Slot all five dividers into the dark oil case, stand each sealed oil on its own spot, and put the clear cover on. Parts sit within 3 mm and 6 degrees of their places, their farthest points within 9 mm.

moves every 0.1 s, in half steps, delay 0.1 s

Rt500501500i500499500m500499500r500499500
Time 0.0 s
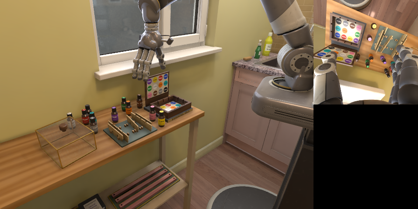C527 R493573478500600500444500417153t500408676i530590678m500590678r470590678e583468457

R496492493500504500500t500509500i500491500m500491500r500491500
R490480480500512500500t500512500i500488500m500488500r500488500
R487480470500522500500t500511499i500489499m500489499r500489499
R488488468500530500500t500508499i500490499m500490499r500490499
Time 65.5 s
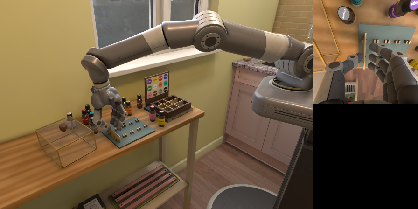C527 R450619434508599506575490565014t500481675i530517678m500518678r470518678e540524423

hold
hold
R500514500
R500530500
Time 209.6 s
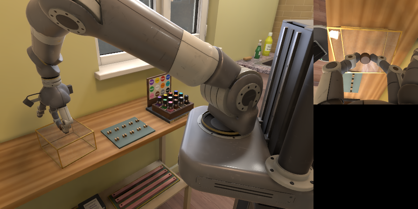C527 R407609417496600503424495565023t500474676i530623659m500520678r470620661e468499346

R501456502501502502500i500492506r500496503
R510430506501508502500i500492505r500498501
R522410510500516500500i500493505r500498501e529464494
R538408521499526498500i500493504r500498501
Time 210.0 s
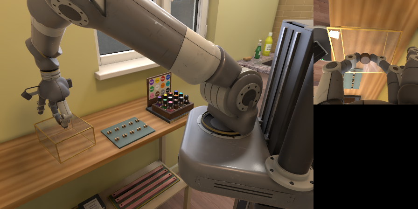C527 R408600417496600504426494567022t500475675i530611668m500520678r470610669e471495345

R555420530499532498500i500493504r500495503
R570434540500534500500i500497502r500494503
R579448544500534500500i500496502r500495503
R585462545499534498500r500496502e522478501
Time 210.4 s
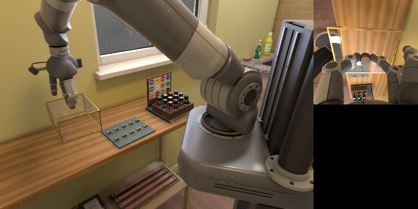C527 R417584422496600504440494580022t500475675i530604672m500520678r470606671e479486344

R589472547499534498500i500498501r500495502e515486502
R592482550501534497500i500497501r500497502
R592488550501534497500r500496502
R592492550499534498500
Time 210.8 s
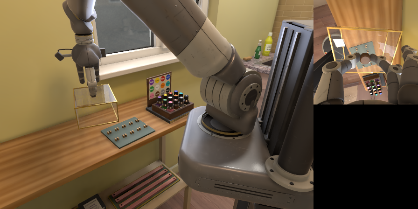C527 R436577432497600505463495593022t500475675i530601674m500520678r470600674e483482345

R593496552499534498500i500496501r500499500
R593498552502534499500r500499500
R591498551502532499500e490502522
R591498548499532498500i500499501r500497501
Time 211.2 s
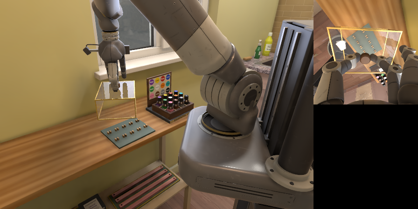C527 R460576445499600505492495600022t500475675i530595676m500520678r470597675e485479349

R590498549499534498500
R592498553502534499500
R592498550502534499500
R589496552501534497500
